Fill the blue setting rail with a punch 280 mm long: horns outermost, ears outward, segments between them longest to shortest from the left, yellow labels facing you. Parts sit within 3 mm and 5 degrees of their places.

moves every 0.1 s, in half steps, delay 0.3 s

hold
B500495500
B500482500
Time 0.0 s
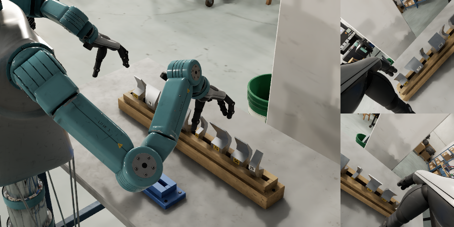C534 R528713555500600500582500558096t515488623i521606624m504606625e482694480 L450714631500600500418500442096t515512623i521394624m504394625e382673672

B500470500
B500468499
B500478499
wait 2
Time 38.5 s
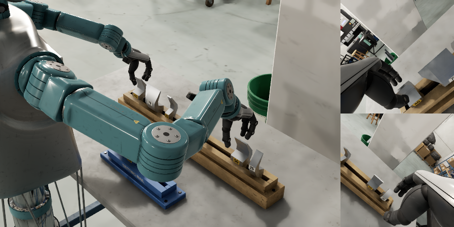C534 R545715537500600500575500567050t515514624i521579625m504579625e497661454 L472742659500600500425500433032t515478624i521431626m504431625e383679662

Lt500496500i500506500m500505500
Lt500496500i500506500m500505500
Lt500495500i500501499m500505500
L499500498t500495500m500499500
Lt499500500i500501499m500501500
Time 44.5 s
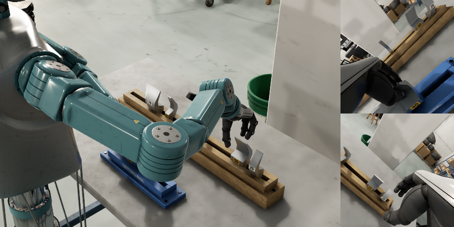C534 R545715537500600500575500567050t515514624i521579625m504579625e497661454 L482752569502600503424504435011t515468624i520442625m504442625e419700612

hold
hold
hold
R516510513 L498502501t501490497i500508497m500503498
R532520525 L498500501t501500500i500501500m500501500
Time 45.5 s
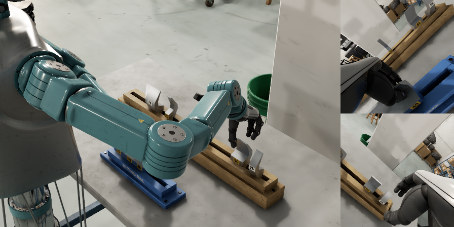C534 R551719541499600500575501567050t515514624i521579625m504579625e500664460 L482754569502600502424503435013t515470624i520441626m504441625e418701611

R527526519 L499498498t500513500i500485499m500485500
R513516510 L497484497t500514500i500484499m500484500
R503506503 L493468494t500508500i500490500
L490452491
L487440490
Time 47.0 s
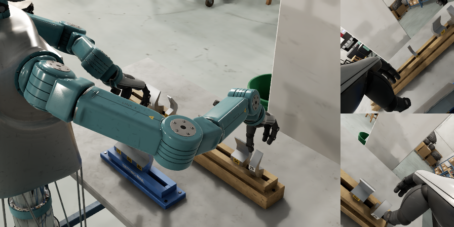C534 R563729550500600500575500567050t515514624i521579625m504579625e504671474 L471724591502600502424503436050t515486624i521421625m504421625e416687637

L459488626
L459486624
L459488624498498501500i501500500
L459488624
L461488625
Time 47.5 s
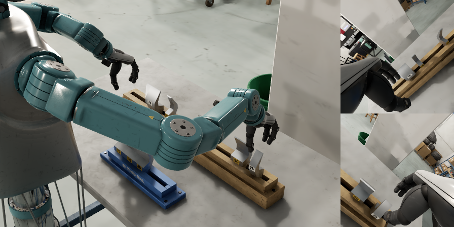C534 R563729550500600500575500567050t515514624i521579625m504579625e504671474 L461721624501600501424502435050t515486624i521421625m504421625e390679660

L461488623
L463488618
L463488609501498502500
L468490594
L474492578
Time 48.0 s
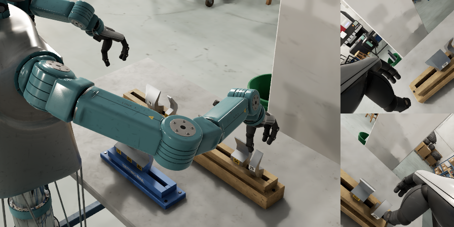C534 R563729550500600500575500567050t515514624i521579625m504579625e504671474 L450718657501600500425501434050t515486624i521421625m504421625e363669668

L482494560500500500500
L486496545
L493498525
hold
L500500500
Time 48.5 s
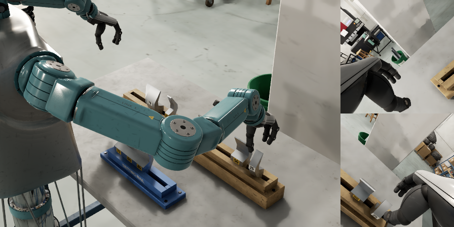C534 R563729550500600500575500567050t515514624i521579625m504579625e504671474 L443715680500600500425500434050t515486624i521421625m504421625e351663668

hold
R500504500t500503500i500497500m500498500
R500518500t500506500i500495500m500495500
R497536499i500495500
R495548498502500499500t500504500i500495500m500495500
R494550496t500504500i500495500m500495500
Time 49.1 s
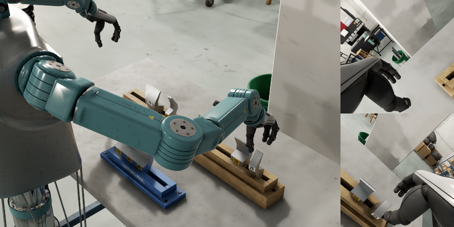C534 R563730550500600500575500567047t515515624i521578625m504578625e504671474 L442715683500600500425500434050t515486624i521421625m504421625e350662667

R492548492i500495500m500495500
R490546491t500504500i500495500m500495500
R492540490t500504500i500495500m500495500e497508499
R495530493t500504500i500495500m500495500
R497516497t500504500i500495500m500495500
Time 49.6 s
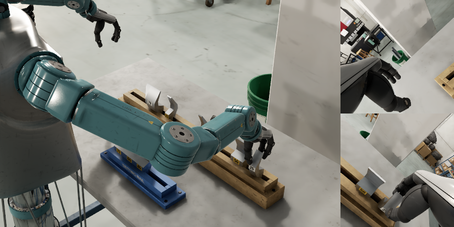C534 R561742549500600501575500567032t515522624i521570625m504570625e503676475 L442715683500600500425500434050t515486624i521421625m504421625e350662667

Rt500504500i500495500m500495500
Rt500504500i500495500m500495500
Rt499504500i500494500m500495500
Rt499504500i500494500m500501500
Rt500504500i500499500m500502500
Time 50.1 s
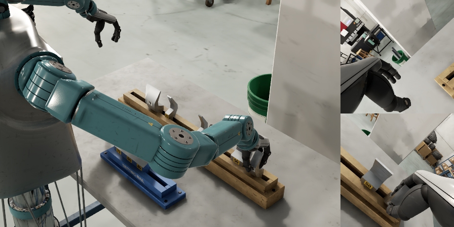C534 R560748548500600501575500567019t516528624i521562626m504562625e502677475 L442715683500600500425500434050t515486624i521421625m504421625e350662667

Rt500504499i500496499m500498500
Rt501511496i499491496m500494498
Rt502517494i499486494m500492497
Rt502518494i499486494
Rt502518494
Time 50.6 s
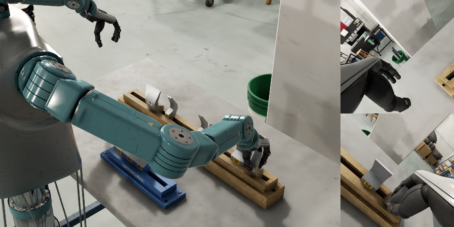C534 R560748548500600501575499567013t515531624i521559626m504560625e502677475 L442715683500600500425500434050t515486624i521421625m504421625e350662667

Ri499487495
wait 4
R500486500
R500470500
R502454499
R497448497500498500500
R478442490500480500500
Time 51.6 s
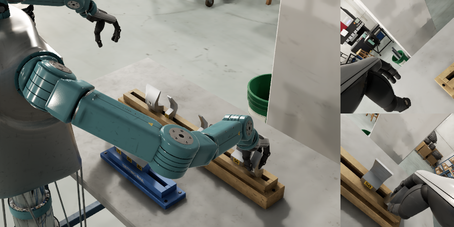C534 R560747548500600500575500567011t515532624i521558625m504559625e502677475 L442715683500600500425500433050t515486624i521421625m504421625e350663667

R458442483500456500500
R442456475500434500500
R433474470500420500500
R432490472500414500500
R433496480501412502500
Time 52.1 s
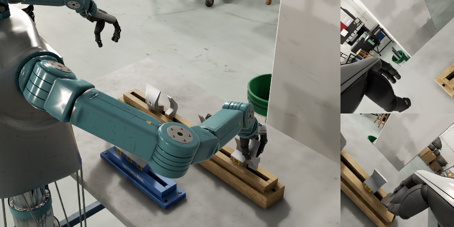C534 R556734545500600500564500577011t515532624i521558625m504559625e502671468 L442715683500600500425500434050t515486624i521421625m504421625e350662667

R436500492501412502500
R438502502501412502500
R439502510501412502500
R440502517501414502500e518510549
R442504522501414502500
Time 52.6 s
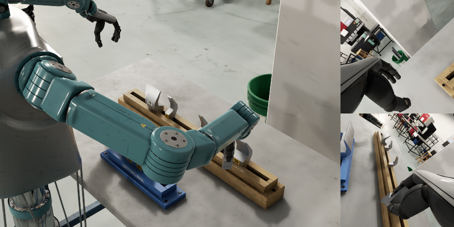C534 R539731540500600500493500600011t515532624i521558625m504558625e499669462 L442715683500600500425500434050t515486624i521421625m504421625e350662667

R443504524500412500500
R444504526500412500500
R446504527500414500500
R445506530499414503500
R443506530498414501500e507504579
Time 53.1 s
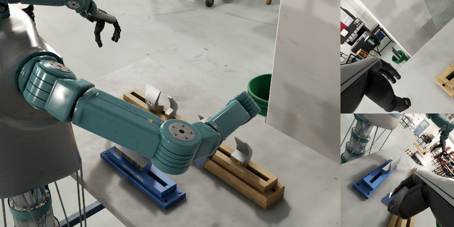C534 R523733544500600501424500565011t515532624i521558625m504558625e503673474 L442715683500600500425500433050t515486624i521421625m504421625e350662667

R440506532500414500500e504502576
R437508531500414500500e499506576
R431516533498414501500e493510577
R430520534498418501500e492496575
R435530527500440500500e491500560
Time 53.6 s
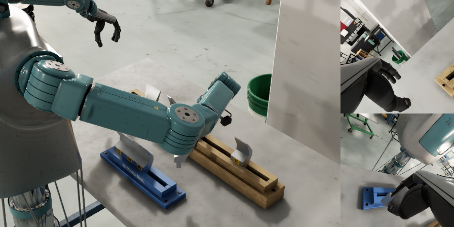C534 R508734552499600501400500491011t515532624i521557625m504558625e506675494 L442715683500600500425500433050t515486624i521421625m504421625e350662667

R449536517500464500500
R464538508500484500500
R480530504
R494516500
R497504499
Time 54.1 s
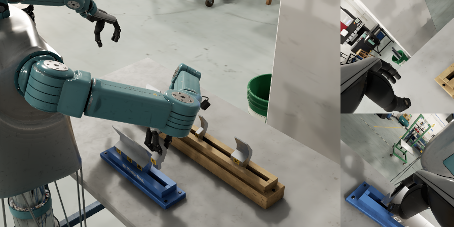C534 R492742559500600499424499435011t515532624i521557625m504558625e504677511 L442715683500600500425500433050t515486624i521421625m504421625e350662667

hold
hold
R500498500501500502500
R500502500500502504500
R500506500500502504500
R498508501502502504500
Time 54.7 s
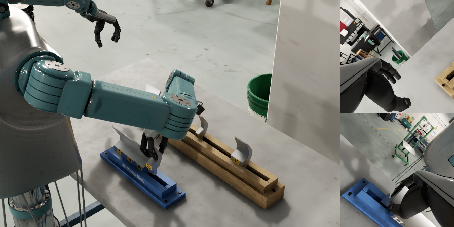C534 R489746559500600500425499434011t515532624i521557625m504558625e502680512 L442715683500600500425500434050t515486624i521421625m504421625e350662667

R498508501
R500510500501502502500
R500510500
R500508500
R500508500
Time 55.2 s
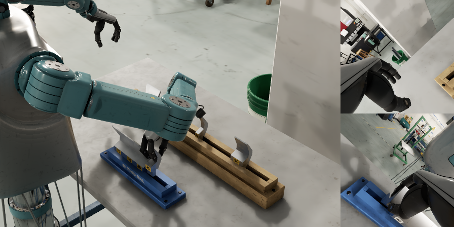C534 R489748559497600500424498435011t515532624i521557625m504558625e502681512 L442715683500600500425500434050t515486624i521421625m504421625e350662667

R500510500
R498510501
R498508501
R496506502
R493504505
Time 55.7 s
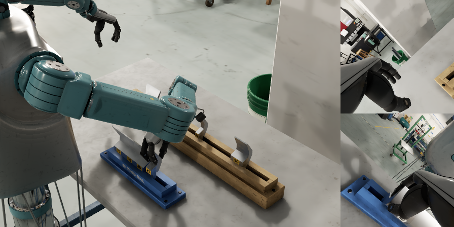C534 R489751560496600501424497435011t515532624i521557625m504558625e501682513 L442715683500600500425500433050t515486624i521421625m504421625e350662667

R492500508
R492500508
R492500508
R494502507
R495504504
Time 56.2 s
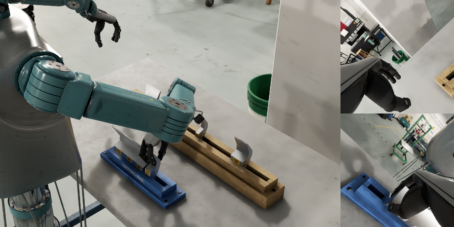C534 R488753561496600501424497435011t515532624i521557625m504558625e500683514 L442715683500600500425500434050t515486624i521421625m504421625e350662667

R498504501
hold
hold
R500500500t501510497i499493498m500497499
Rt500501500i500499500m500499500
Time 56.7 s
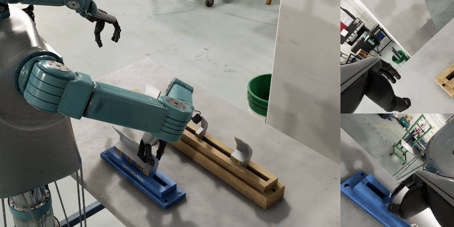C534 R487754562496600501424497435011t515532624i521557625m504558625e499684515 L442715683500600500425500434050t515486624i521421625m504421625e350662667

R500498500t500499500i500501500m500501500
Rt500499500i500502500m500502500
R500500500t500499500i500502500m500503500
Rt500498500i500503500m500503500
Rt500492500i500510500m500509500
R500498500t500487500i500515500m500514500
R497484497t500486500i500516500m500515500
R493468494t500492500
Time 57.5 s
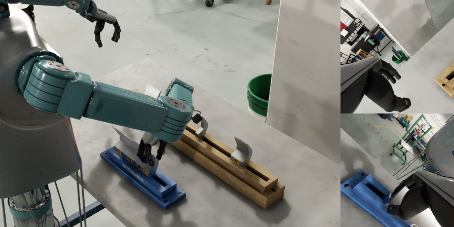C534 R487754562496600501424497435018t515528624i521561626m503562625e499684515 L442715683500600500425500434050t515486624i521421625m504421625e350662667

R490452491m501505500
R489438489500502500500e519472479
R496422495500518500500e521464474
R503412503498540501500e521464467
R520424516498566501500e519472462
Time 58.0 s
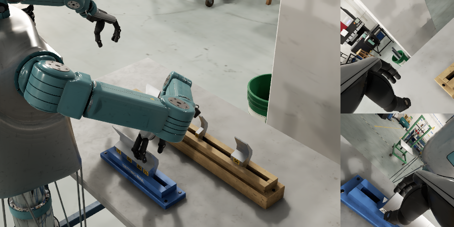C534 R485746561496600501424498435049t515515624i521579626m504579625e501682513 L442715683500600500425500434050t515486624i521421625m504421625e350662667

R534444529500588500500e514480457
R542464537500598500500e509488455
R542476539500600500500e505494455
R542486539500600500500e502498454
R542492539500600500500e501498452
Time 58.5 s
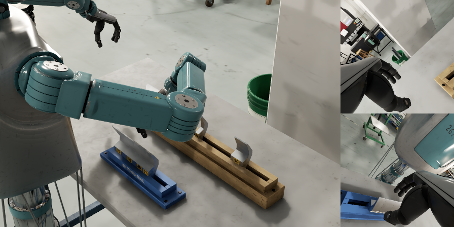C534 R490728565498600502401498484049t515514624i521579626m504579625e506674503 L442715683500600500425500434050t515486624i521421625m504421625e350663667

R542496539500600500500e500496454
R542496537500600500500
R542498537500600500500
R540500538500600500500
R540500539500600500500
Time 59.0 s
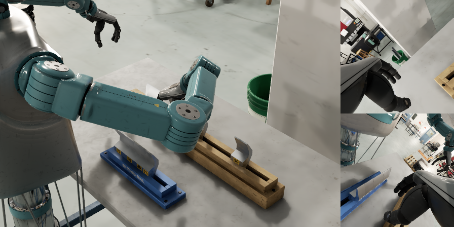C534 R501724575500600501428499569049t515514624i521579626m504579625e507672492 L442715683500600500425500434050t515486624i521421625m504421625e350663667

R543502540500600500500
R545504544499600498500
R547508545499598498500
R551512548501596497500
R550518546501586497500
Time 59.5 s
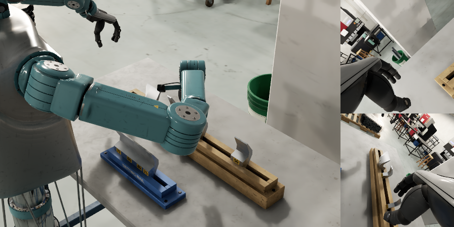C534 R512724584499600500511500599049t515514624i521579626m504579625e507671488 L442715683500600500425500433050t515486624i521421625m504421625e350662667

R540524539499558498500
R529524529499530498500
R517514515
R506506504
hold
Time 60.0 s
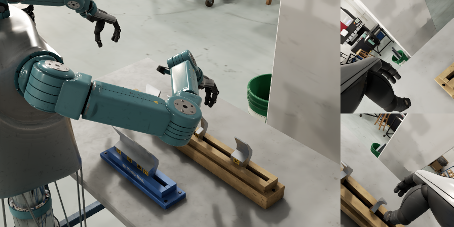C534 R524728596499600500572501569049t515514624i521579626m504579625e505677504 L442715683500600500425500433050t515486624i521421625m504421625e350662667

hold
R498520501t500504500i500497500m500497500e498502501
R500538500t500507500i500495500m500495500e495510504
R503548503i500494500e492518506
R504550505t500501500i500499500m499500500e489520509
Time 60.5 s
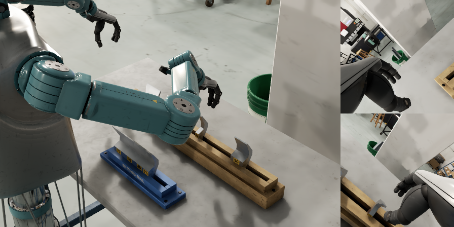C534 R526730597500600500574500567049t515514624i521579626m504579625e504678507 L442715683500600500425500434050t515486624i521421625m504421625e350662667

R505548507t501505499i500496499m500498500e489520511
R506546504499502498500t500501500i500498500m500498500e489518511
R503540503t500504500i500496500m500498500
R502530504502500499500t501510498i500492499m500497499
R502518499t500499500i500501500m500499500
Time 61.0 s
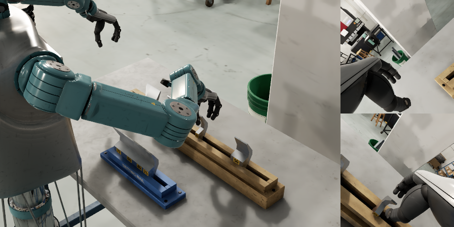C534 R526742598500600500574500567036t515522624i521573625m504574625e502682509 L442715683500600500425500433050t515486624i521421625m504421625e350662667

hold
hold
hold
Rt507505500i500495500
Rt505508500i501493499
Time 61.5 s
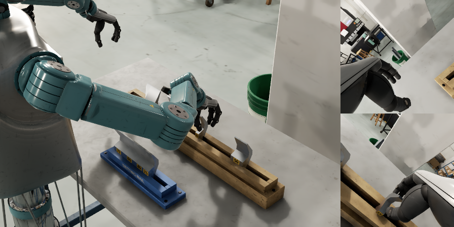C534 R527748598500600500574500567033t515523624i521572625m504572625e500685510 L442715683500600500425500434050t515486624i521421625m504421625e350662667

Rt505514498i501490498
Rt502514497i500491497
Rt502514497i500491497
Rt501512497i500491497
R498500501t501513496i500491497
Rt502515495
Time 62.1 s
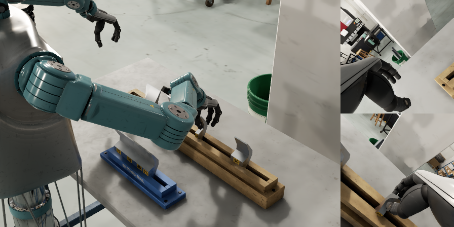C534 R527748598500600500574500567018t521535623i522564624m504572625e500685510 L442715683500600500425500434050t515486624i521421625m504421625e350662667

hold
hold
Rt502513495
Ri498488496
hold
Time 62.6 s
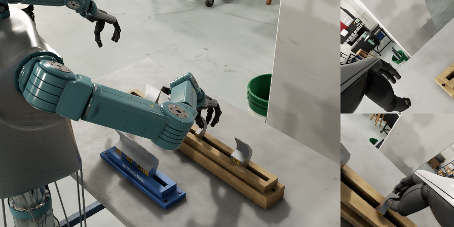C534 R527748598500600500574500567014t522539623i524565624m504572625e500685510 L442715683500600500425500434050t515486624i521421625m504421625e350662667

hold
hold
R503498501
hold
hold
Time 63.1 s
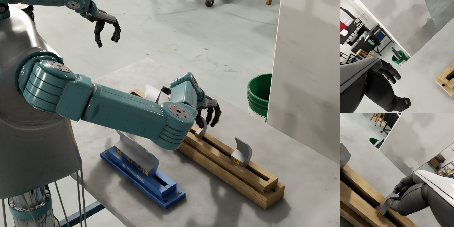C534 R527748598500600500574500567014t522539623i523565624m504572625e500685510 L442715683500600500425500434050t515486624i521421625m504421625e350662667

hold
R500484500
R500470500
R500460500
R497454497
R489448483
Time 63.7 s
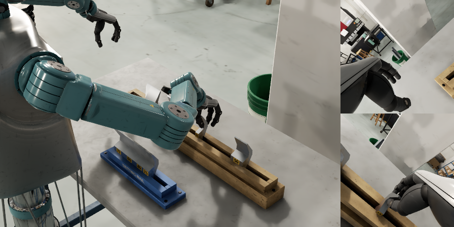C534 R527747598500600500574500567014t522539623i523565624m504572625e500685510 L442715683500600500425500434050t515486624i521421625m504421625e350662667

R476448464
R459458435e515482433
R444470413500500500500
R435484397
R432494394500500500500
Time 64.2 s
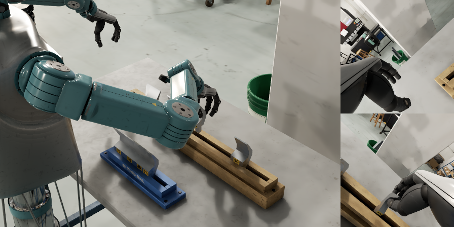C534 R525735595501600500574499567014t522539623i523565624m504572625e503681504 L442715683500600500425500434050t515486624i521421625m504421625e350662667

R430504395500500500500
R430514399500500500500e480494411
R433530413e478498427
R440544434500500500500e476510447
R453552461e478520473
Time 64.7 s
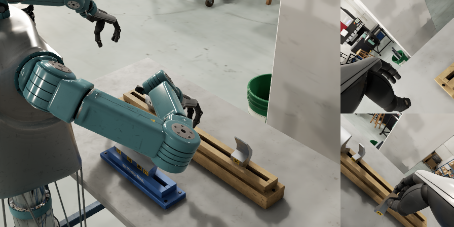C534 R508731569502600502574497567014t522539623i523565624m504572625e502679479 L442715683500600500425500434050t515486624i521421625m504421625e350662667

R466554482e484524492
R478546494
R487534499
R492516501
hold
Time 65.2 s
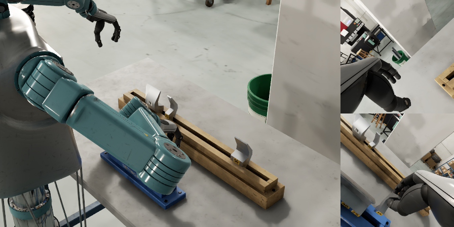C534 R494742555503600502574497567014t522539623i523565624m504572625e497682467 L442715683500600500425500433050t515486624i521421625m504421625e350662667

hold
hold
R500500500499502503500
R500504500497502503500
R501508502495502504500
R501510502
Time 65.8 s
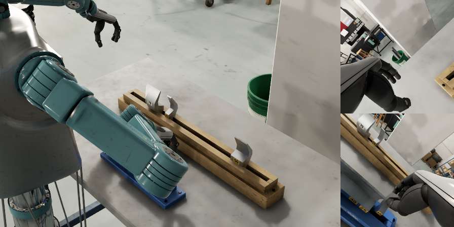C534 R492746555502600502574497567014t522539623i523565624m504572625e495685468 L442715683500600500425500434050t515486624i521421625m504421625e350662667

R499508503497500503500
R498508501499500503500
R500508500
R499510498
R500510500
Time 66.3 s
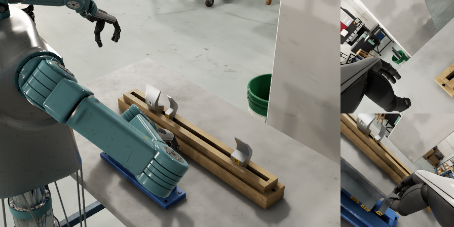C534 R492749555499600499575502566014t522539623i523565624m504572625e496686470 L442715683500600500425500434050t515486624i521421625m504421625e350662667

R500510500
R498508501
R496508502
R495506504
R496504506
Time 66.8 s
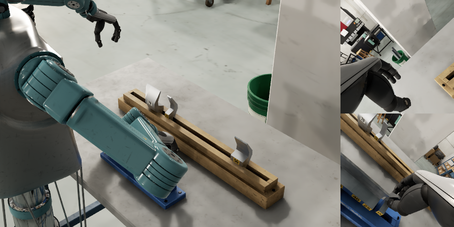C534 R492751555499600499575502566014t522539623i523565624m504572625e495687470 L442715683500600500425500434050t515486624i521421625m504421625e350662667

R494502507
R494504507
R495506504
R499508503
R500506500
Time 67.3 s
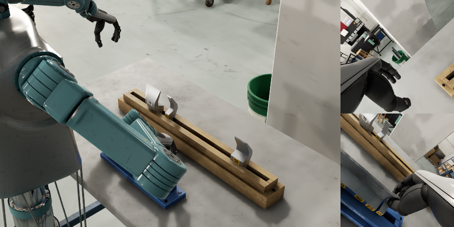C534 R491753556499600499575502566014t522539623i523565624m504572625e495688471 L442715683500600500425500434050t515486624i521421625m504421625e350662667

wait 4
R499502498
hold
hold
Rt503509496i499491497
Rt501503499i500497499
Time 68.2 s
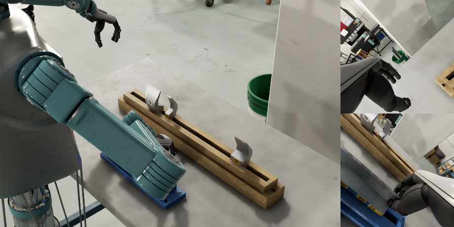C534 R491755556499600499575502566014t522539623i523565624m504572625e494690472 L442715683500600500425500434050t515486624i521421625m504421625e350662667

Rt500499500i500501500m500501500
Ri500501500m500502500
Rt500498500i500501500m500503500
Rt500497500i500502500m500503500
Rt499491501i500506500m500505500
R498496501t496481502i499513501m500510500
R498482501t495481501i498511501m500508500
R499466498t495486500i498505500m500504500
R496450495i499500500m500499500e513476495
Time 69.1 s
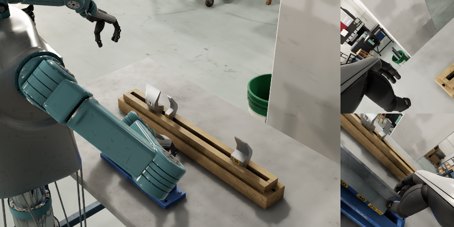C534 R490755556499600499575502566027t522532623i524572624m504578625e494690472 L442715683500600500425500434050t515486624i521421625m504421625e350662667

R493436494t498497500m500497500
R493414503m500496500
R495400519
R495412561
R492438601500502500500e524506620
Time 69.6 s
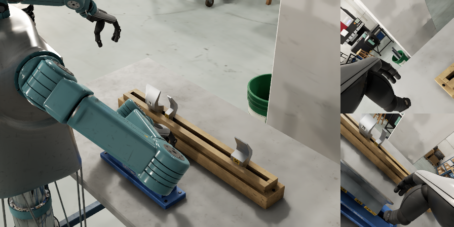C534 R489742555499600499575502566050t516515624i522579625m504582625e496685471 L442715683500600500425500433050t515486624i521421625m504421625e350662667

R493466627e514512642
R493484633e498512640
R493492633501502497500e487508634
R492492631
R491494634
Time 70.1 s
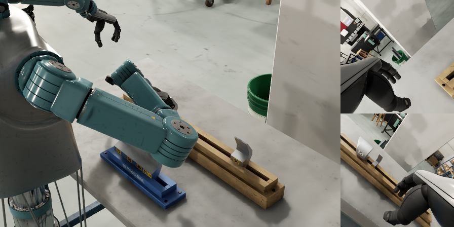C534 R488725578499600499576502565050t516514624i522579625m504580625e502684492 L442715683500600500425500433050t515486624i521421625m504421625e350662667

R493496633
R493502629504502498500
R496508619e449480595
R494514600e453476580
R495520582e461470566
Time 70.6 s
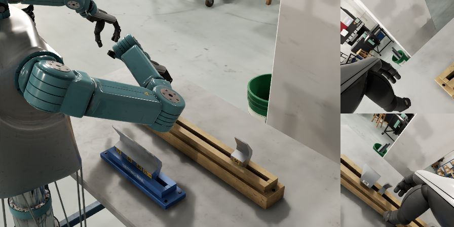C534 R486724613499600498577502564050t516515624i522579625m504580625e495684526 L442715683500600500425500433050t515486624i521421625m504421625e350662667

R500524561e471472549
R503522542e478476535
R502516521e489488515
hold
hold
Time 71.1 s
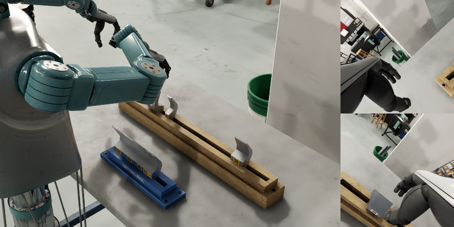C534 R485728635500600499577501564050t516515624i522579625m504580625e483677547 L442715683500600500425500433050t515486624i521421625m504421625e350662667

hold
hold
R500520500t499503500i500497500m500497500
R497538499t499505500i500495500m500495500
R497548497m500495500
